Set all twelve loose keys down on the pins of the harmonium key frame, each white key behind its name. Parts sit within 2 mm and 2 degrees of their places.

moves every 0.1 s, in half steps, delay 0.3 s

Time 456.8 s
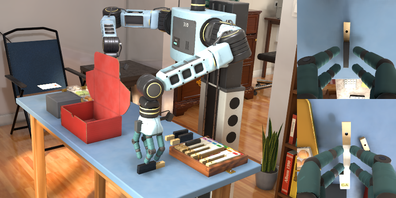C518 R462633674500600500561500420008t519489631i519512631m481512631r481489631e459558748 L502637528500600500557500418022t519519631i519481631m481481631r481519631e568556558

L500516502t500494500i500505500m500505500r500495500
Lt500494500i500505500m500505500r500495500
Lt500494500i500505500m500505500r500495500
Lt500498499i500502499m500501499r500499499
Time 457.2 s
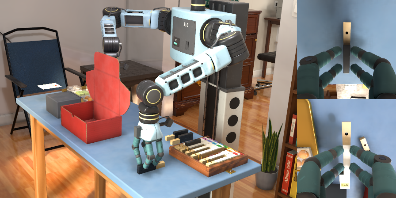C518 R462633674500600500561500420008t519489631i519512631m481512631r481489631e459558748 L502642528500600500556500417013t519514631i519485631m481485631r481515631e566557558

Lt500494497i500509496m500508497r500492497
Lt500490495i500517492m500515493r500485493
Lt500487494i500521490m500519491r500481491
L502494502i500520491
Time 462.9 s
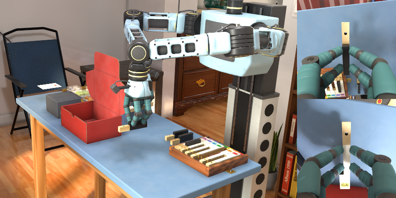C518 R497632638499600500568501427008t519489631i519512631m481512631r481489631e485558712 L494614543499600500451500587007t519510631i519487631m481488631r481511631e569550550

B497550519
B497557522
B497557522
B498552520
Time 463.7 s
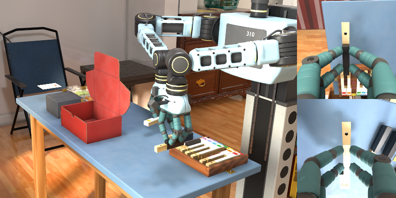C518 R517632603499600500574501433008t519489631i519512631m481512631r481489631e500557676 L522614508499600500444500583007t519510631i519487631m481488631r481511631e597550522

hold
hold
hold
hold
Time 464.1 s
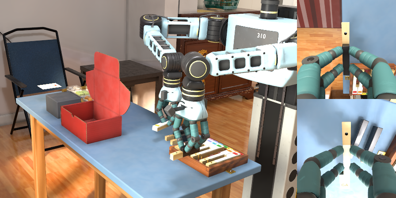C518 R523632595500600500576501435008t519489631i519512631m481512631r481489631e504558667 L530614500500600500442500581007t519510631i519487631m481488631r481511631e604550515

hold
hold
hold
hold
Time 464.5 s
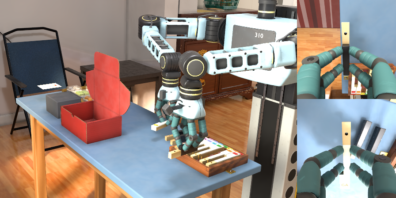C518 R522633595500600500576500435008t519489631i519512631m481512631r481489631e503558667 L529614501500600500442500581007t519510631i519487631m481488631r481511631e604550516

hold
hold
R509494491500484500500
R516488479500464500500
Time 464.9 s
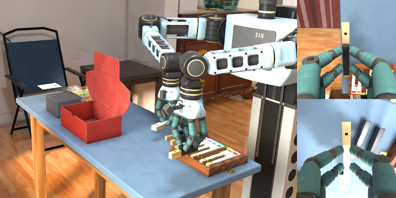C518 R522633596500600500576500435008t519489631i519512631m481512631r481489631e503557667 L529614501500600500442500581007t519510631i519487631m481488631r481511631e604550515

R527482460500432500500
R537476443500404500500
R544474430500386500500
R550474426500376500500
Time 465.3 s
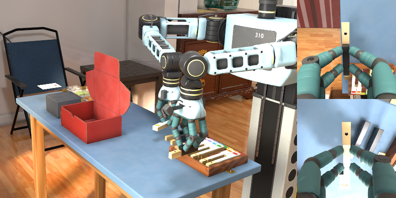C518 R523632594500600500580500440008t519489631i519512631m481512631r481489631e504557666 L529614501500600500442500581007t519510631i519487631m481488631r481511631e604550515

R550478424500372500500
R550482424498370500500e523492418
R550486424498370500500
R550488426498370500500
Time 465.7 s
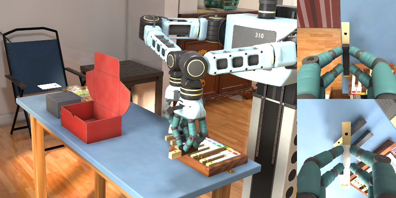C518 R529629585500600501600500490008t519489631i519512631m481512631r481489631e505557655 L529614501500600500442500581007t519510631i519487631m481488631r481511631e604550515

R552490425498370500500
R552492423498370500500
R552496423498370500500
R550500424498370500500
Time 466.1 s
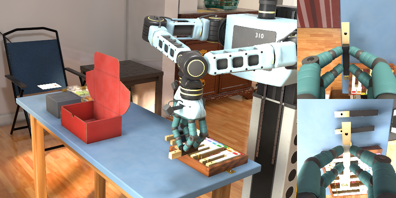C518 R536626572500600501583500556008t519489631i519512631m481512631r481489631e509556642 L529614501500600500442500581007t519510631i519487631m481488631r481511631e604550515

R550504426498370500500
R550510426498372500500
R546518430498378500500t500510496m500480490
R543526438498392500500
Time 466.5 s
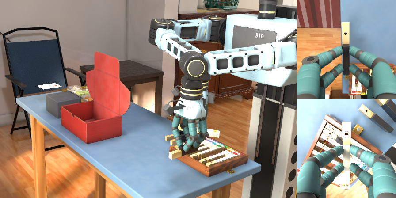C518 R544626560500600500527500596008t519489631i519512631m481512631r481489631e515557630 L529614501500600500442500581007t519510631i519487631m481488631r481511631e604550515

R530534455498418500500
R520536472498448500500
R509528487
hold
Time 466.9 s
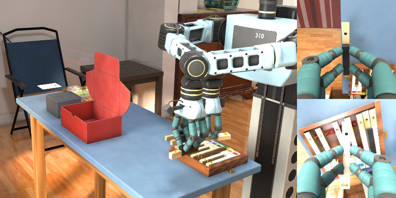C518 R551628549500600500462499593008t519488631i519512631m481512631r481489631e524560619 L529614501500600500442500581007t519510631i519487631m481488631r481511631e604550515

hold
hold
R500500504
R500500504500500500500
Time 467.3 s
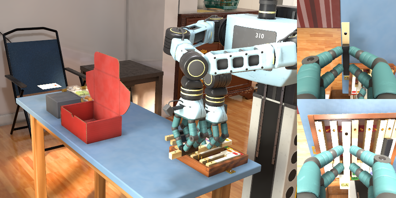C518 R553633545500600500443500582008t519488631i519512631m481512631r481489631e528563616 L529614501500600500442500581007t519510631i519487631m481488631r481511631e604550515

R500500504500498498500
R497500506505496494500
R493500509509494487500
R493506509509494487500
R497514506
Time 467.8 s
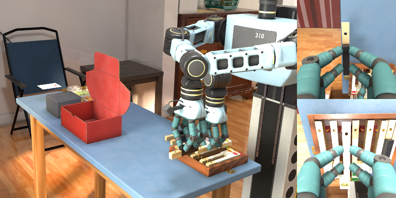C518 R553633545500600500442500581008t519488631i519512631m481512631r481489631e528563616 L529614501500600500442500581007t519510631i519487631m481488631r481511631e604550515

R498522504
R500526504500500500500t500508497i500486493m500485493r500514493
R502522504495502506500t500503499i500495498m500495498r500505498
R504514504491502513500t500499500i500501500m500501500r500499500
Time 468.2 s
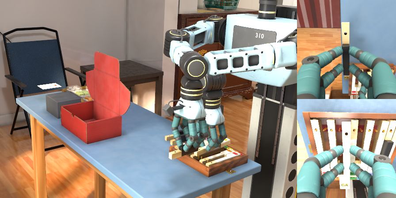C518 R552634546506600504440500580008t519488631i519512631m481512631r481489631e528565616 L529614501500600500442500581007t519510631i519487631m481488631r481511631e604550515

Rt500497500i500503500m500503500r500497500
Rt500497500i500503500m500503500r500497500
R502498504
R500494504t500498500
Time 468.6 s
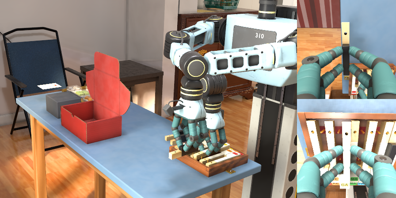C518 R553638546503600502440500580011t519487631i519514631m481514631r481487631e528566616 L529614501500600500442500581007t519510631i519487631m481488631r481511631e604550515

R500480504r500499500
R499466510t500497500i500503500m500503500r500497500 L502498506
R487458537498502500500t500497500r500497500 L514494519
R472458571r500497500 L529490536
